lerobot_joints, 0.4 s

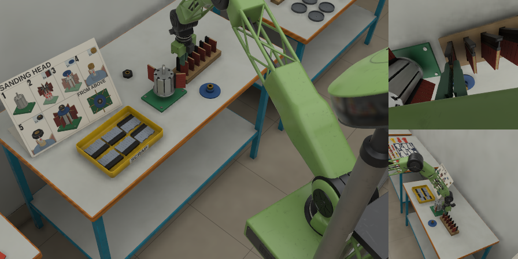R joints 7 65 77 0 38 155, 1019 -113 75, 0 0 -100, 31 -95 0, 5. Torso joints 816. Base. Camera -320 775 1506, 53 -38 -76, -56 -83 3
{"j1.pos": 6.7, "j2.pos": 64.6, "j3.pos": 77.1, "j4.pos": -0.3, "j5.pos": 38.3, "j6.pos": 155.4, "grip.pos": 4, "t1.pos": 815.6, "forward.pos": 0.0, "left.pos": 0.0, "turn_left.pos": 0.0}

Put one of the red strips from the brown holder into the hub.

{"j1.pos": 5.2, "j2.pos": 57.4, "j3.pos": 83.2, "j4.pos": -0.3, "j5.pos": 39.3, "j6.pos": 157.7, "grip.pos": 0, "t1.pos": 815.6, "forward.pos": 0.1, "left.pos": -0.2, "turn_left.pos": 0.0}
